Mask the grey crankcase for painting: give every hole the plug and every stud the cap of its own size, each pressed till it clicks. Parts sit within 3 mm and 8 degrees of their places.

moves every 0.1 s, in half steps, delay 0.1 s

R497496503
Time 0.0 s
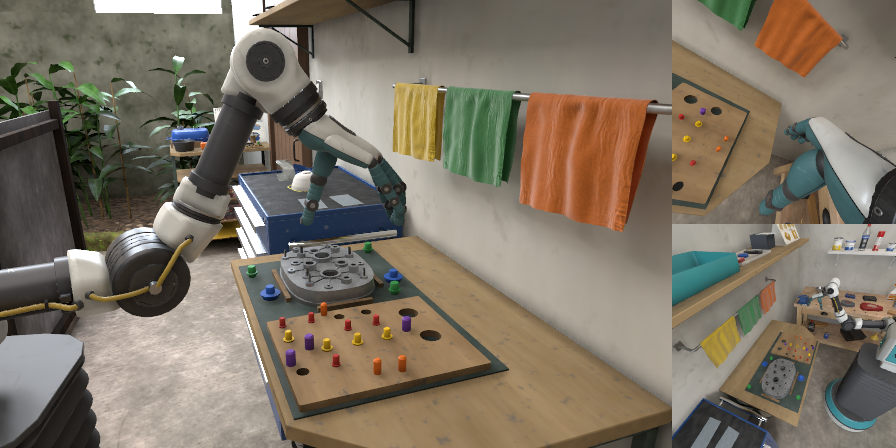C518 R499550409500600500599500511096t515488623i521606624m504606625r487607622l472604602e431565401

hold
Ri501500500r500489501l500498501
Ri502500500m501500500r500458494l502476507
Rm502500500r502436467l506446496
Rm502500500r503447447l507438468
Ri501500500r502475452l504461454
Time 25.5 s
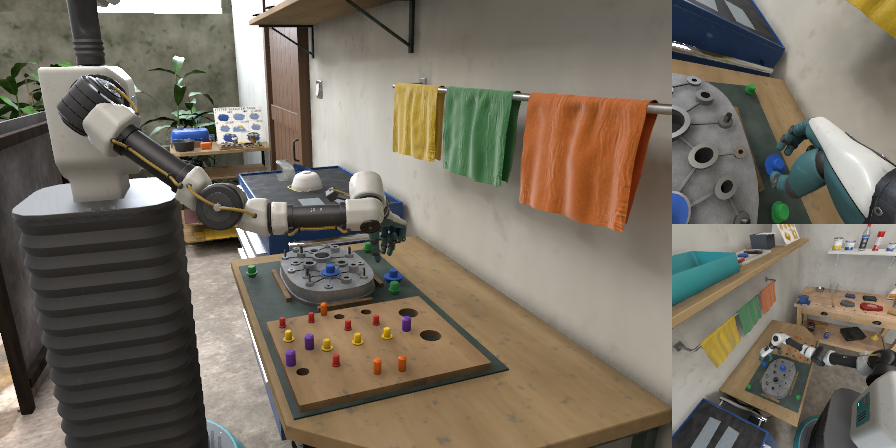C518 R524615539503600506552494585032t515523624i524570626m506570626r490541565l478539559e436569499

R518508507499520499500
R507504504
R500504503
hold
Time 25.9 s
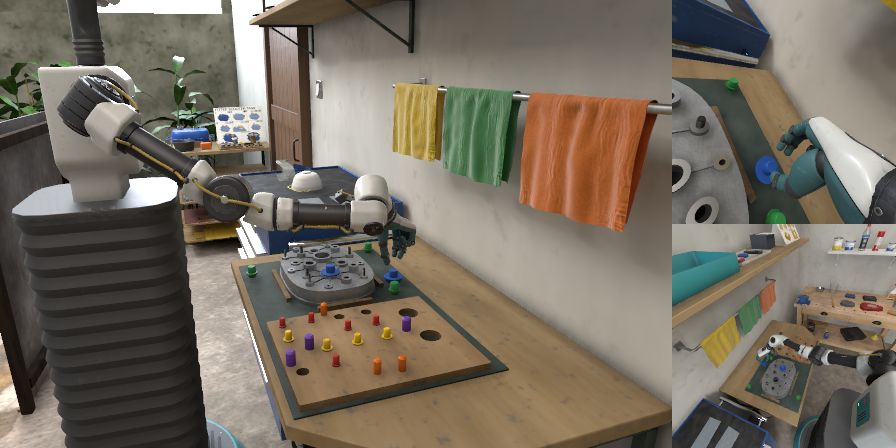C518 R529618540504600505562494578032t515523624i524570626m506570626r490540566l478539560e438567502

hold
hold
R497510500
R500522497
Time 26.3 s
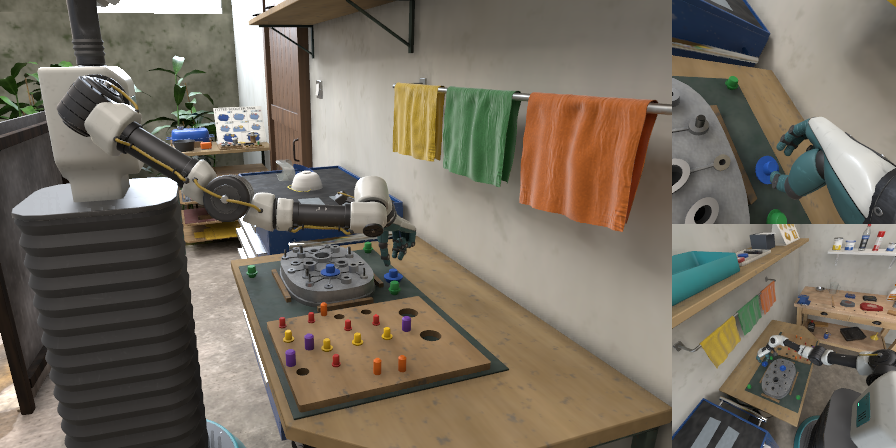C518 R529618540504600505562493578032t515523624i524570626m506570626r490540566l478539560e438567502

R500528500
R499528501
R497522503
R497514500t500504501i500494500m500494500
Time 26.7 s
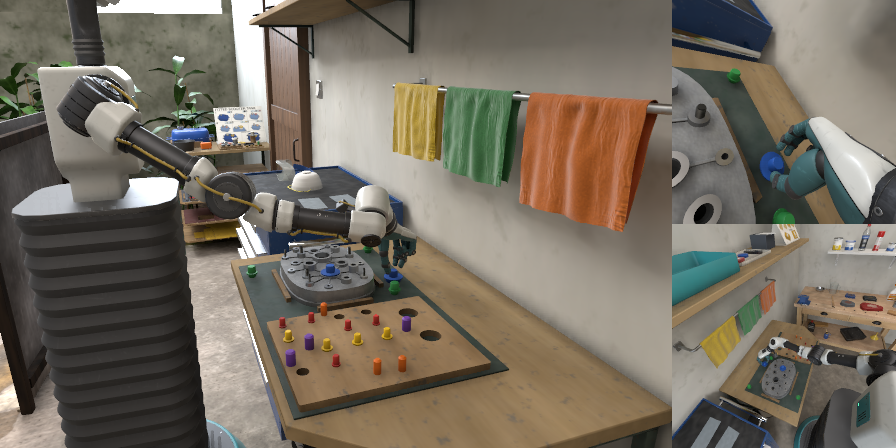C518 R529624540504600505562494578032t515523624i524570626m506570626r490540566l478539560e439565503

R496506501
R496504501t500505500i500494500m500494500
Rt500506500i500494500m500494500
Rt500506500i500494500m500494500
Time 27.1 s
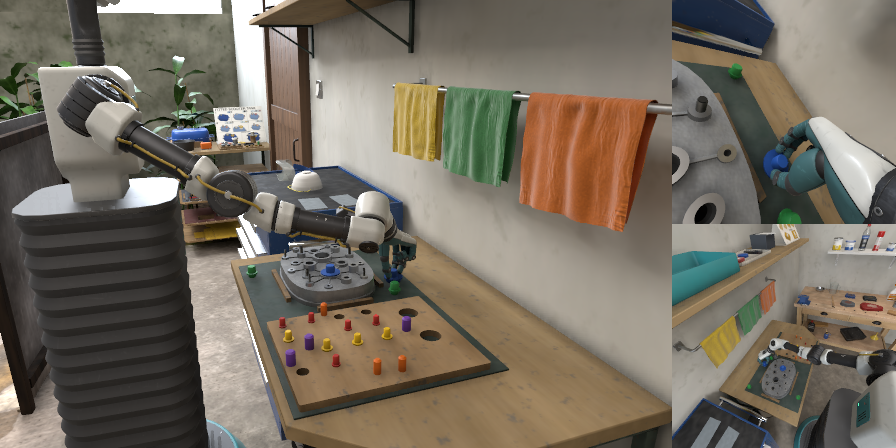C518 R529627540504600505562493578023t515527625i524564626m506564626r490540566l478539560e439565504

Rt500505500i500494500m500494500
Rt500503499i500498499m500498499
R496498501t500508498i499497499m500497498r500500499l501500499
R496488501t501512496i499495498m500496497r500500497l501500497
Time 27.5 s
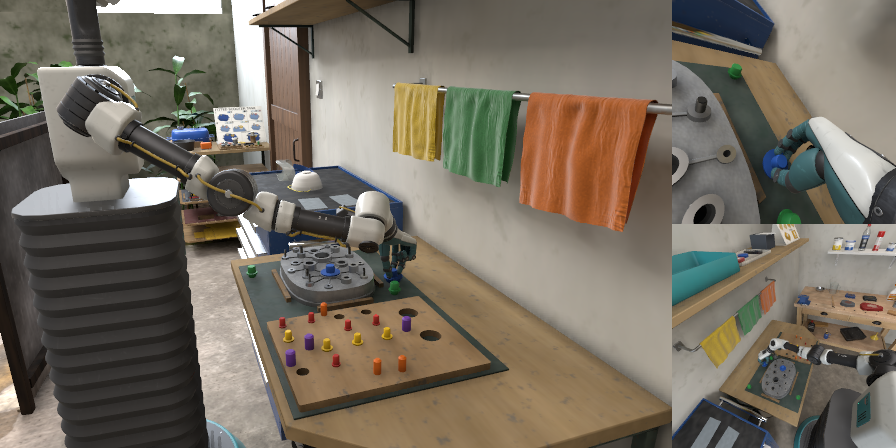C518 R529627540504600505562493578016t515529625i524561626m507560626r490540566l479539559e439564504

R493474501t501514496i499494498m499495497
R482456504501502499500i499493497m499493497r500500497
R465444510r500500497l501501497
R446440517i499493498m500493498
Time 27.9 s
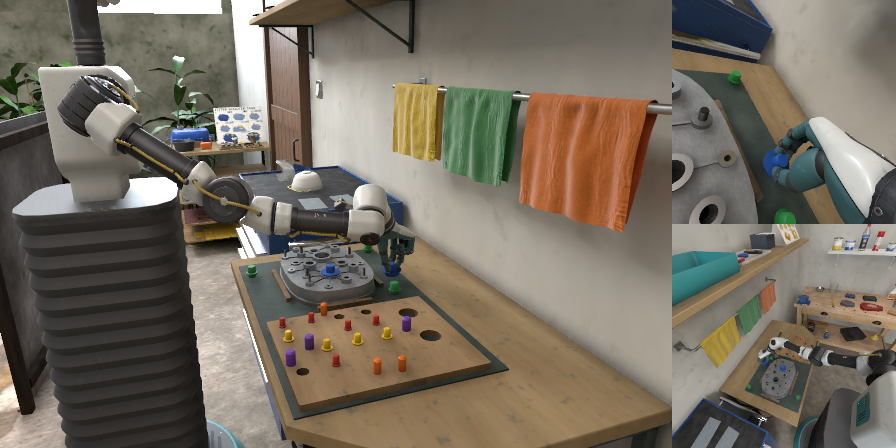C518 R527621540504600506562493578014t515531624i524560625m506560625r490540562l479539557e437568503

R434442521r500500497
R421448526r500501497l500500498
R408454530
R397462533r500501497l500500498
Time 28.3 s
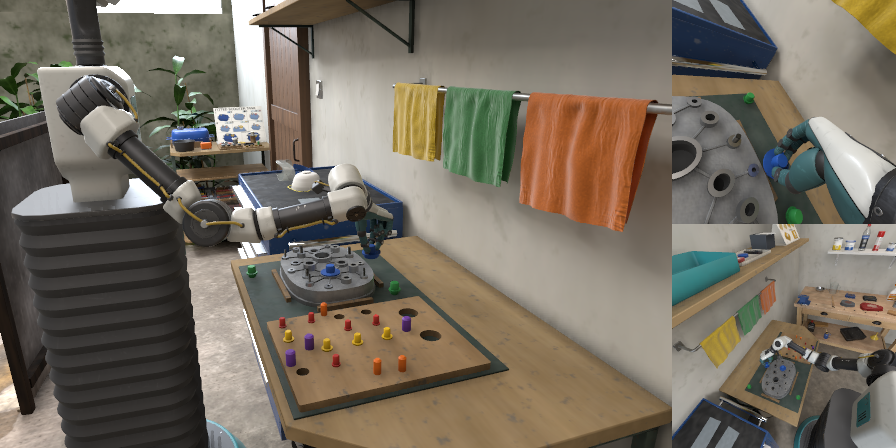C518 R513611545505600506562493578014t515531625i524560626m506560626r490541559l479540554e427579499

R393474534
R400484533
R415492529r499501499l500501499
R434498524
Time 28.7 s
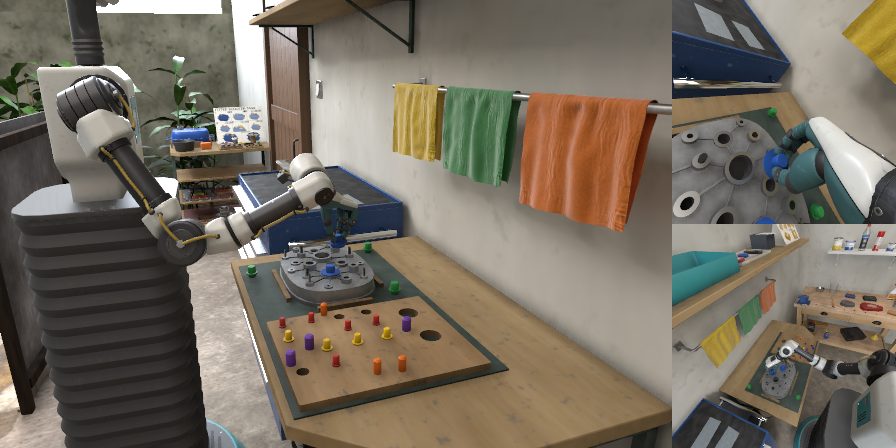C518 R492606551505600506563493578014t515531625i524560626m506560626r490541557l479540552e414589496

R455502517
R473502510
R486502506r500501499l500501499
R496502504
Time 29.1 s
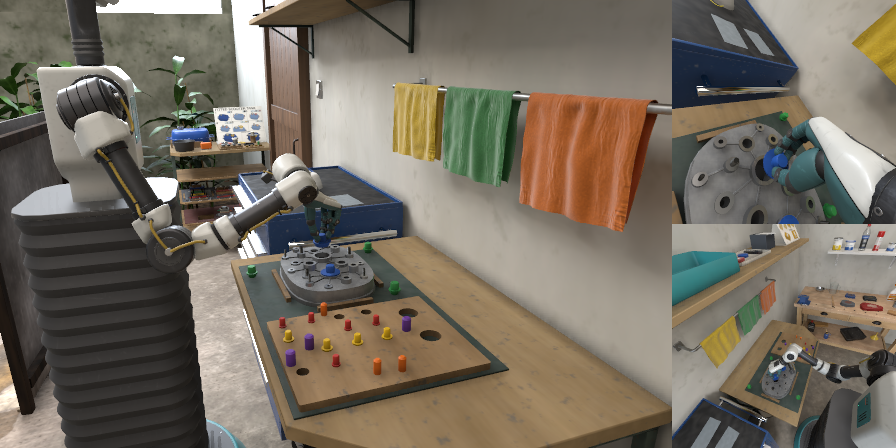C518 R484607554505600506562493578014t515531625i524560626m506560626r490542556l478541551e407593497

R499502501
R499500501
R499500501
hold
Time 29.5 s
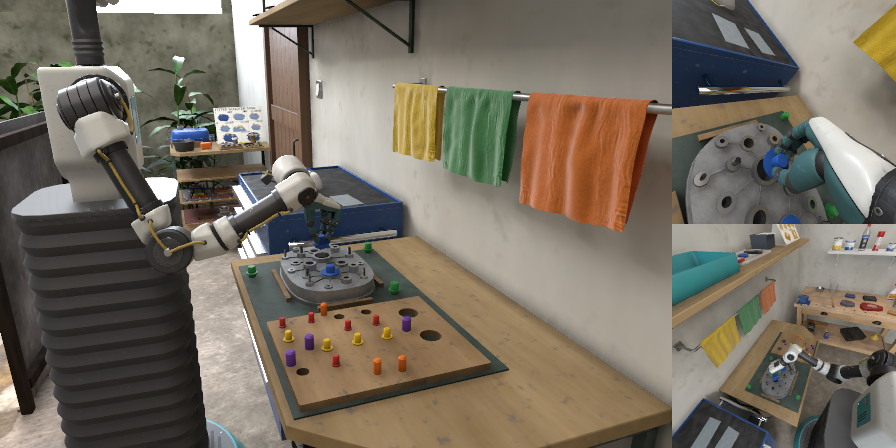C518 R484608554504600506562493578014t515531625i524560626m506560626r490543556l478542551e406593497

hold
hold
R499508501
R500520500
R497526500
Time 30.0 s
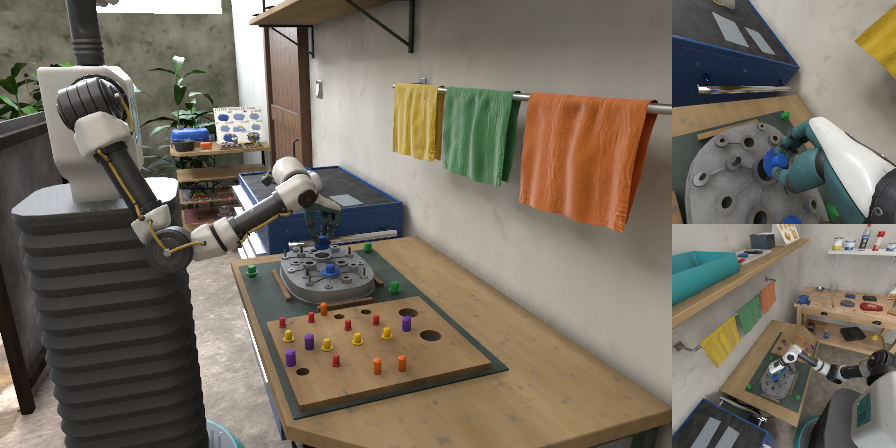C518 R484610554504600506562493578014t515531625i524560626m506560626r490543556l478542550e406594497

R497520500
R499516501
R500512503
R497510503
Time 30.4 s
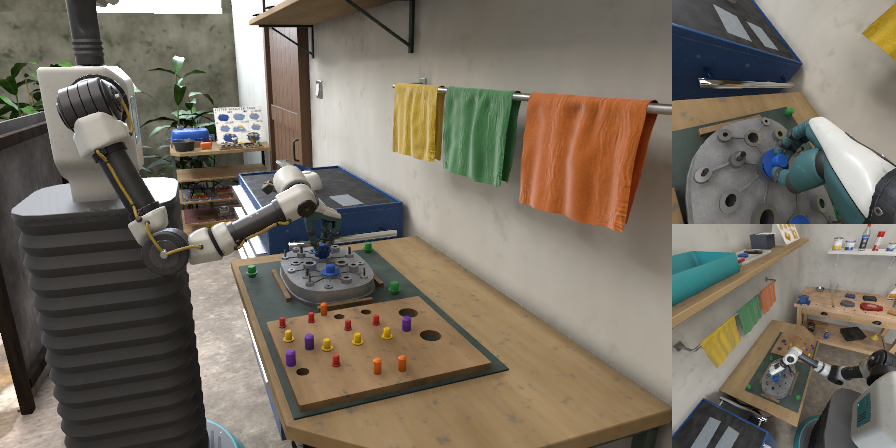C518 R484614553504600506562493578014t515531625i524560626m506560626r490543556l478542550e404595497

R497508503
hold
hold
hold
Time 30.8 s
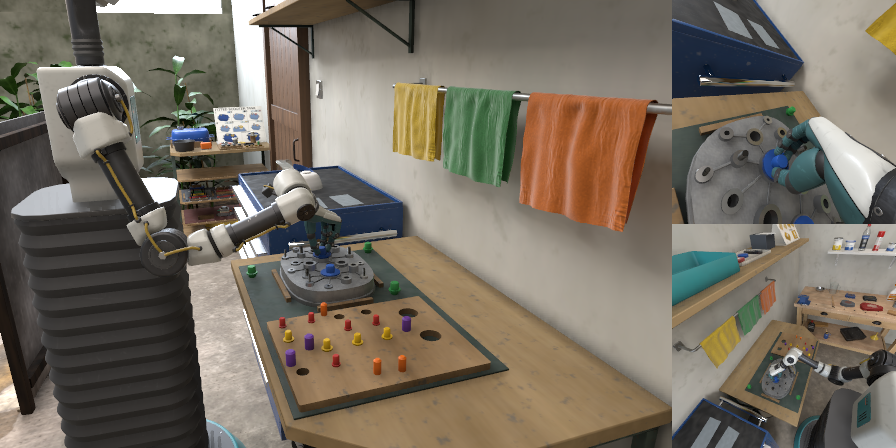C518 R484616554504600506562493578014t515530625i524559625m506559626r490543556l478542550e403595497

R499506501t503518494i498492497m500492496
R499514501t503520494i498491497
R497522500t503519494
R497530500
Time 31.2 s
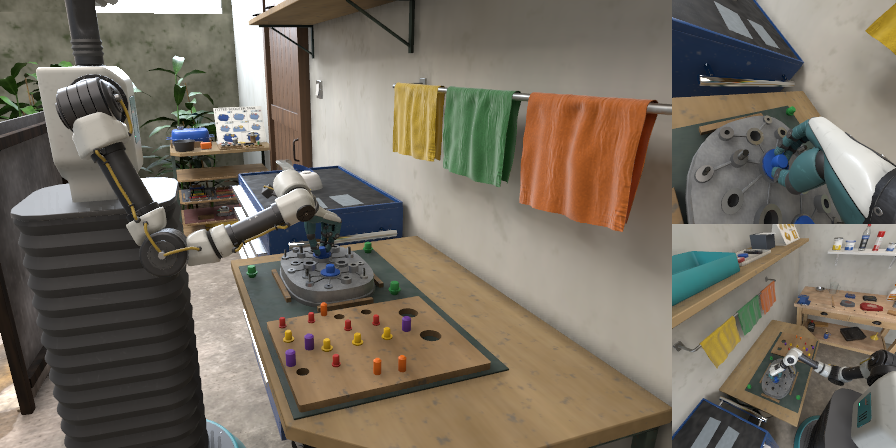C518 R484616554505600506562492578014t515530624i524559625m507559625r490543556l478542550e403595497

R497538500t502519494m499491496
R497544500
hold
hold
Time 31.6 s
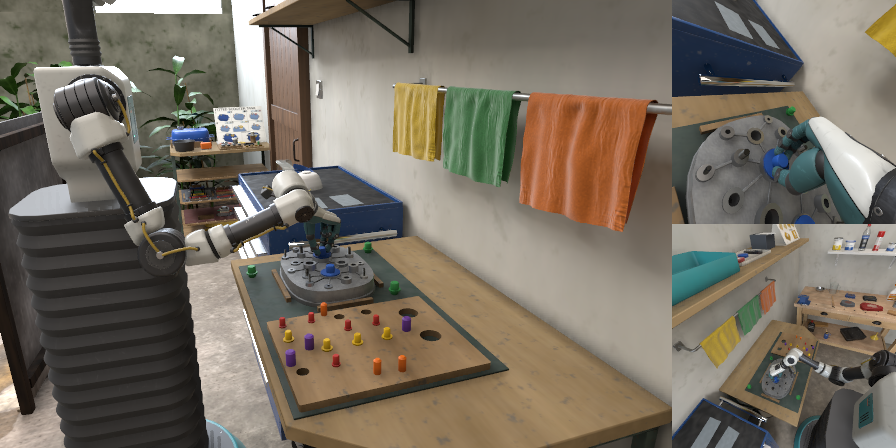C518 R484616553506600506562492578014t515531624i524560626m506560625r490543556l478542550e403595497

R500528500t502516496i498492497m500492497
R501512501t501513497i499493498m500493497
R500500503t501510498i499494498m500494498
R499490501t501509498i499496498m500496498
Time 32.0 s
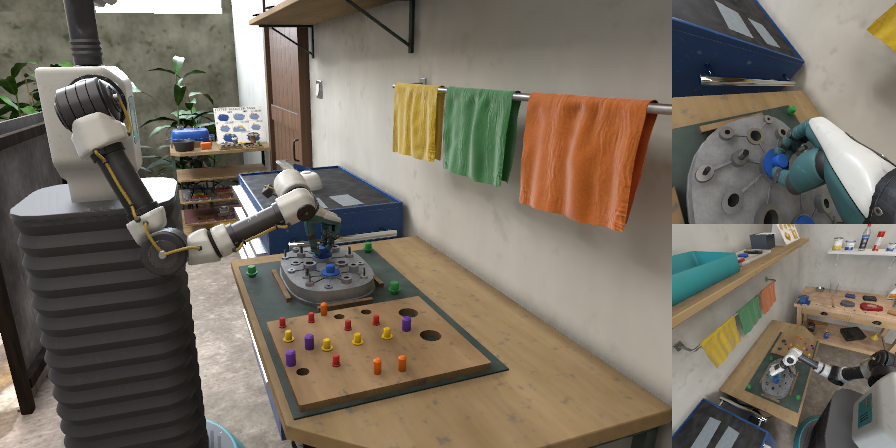C518 R484616554504600505562494578014t515530624i524559625m507560625r490543556l478542550e404595498

R499488501t501508498i499497499m500497499r500500501l501500501
Rt501507498r500500502l501499502
Rt500507499i499497500r500499503
Rt500506499m499497499r500499503l500499502
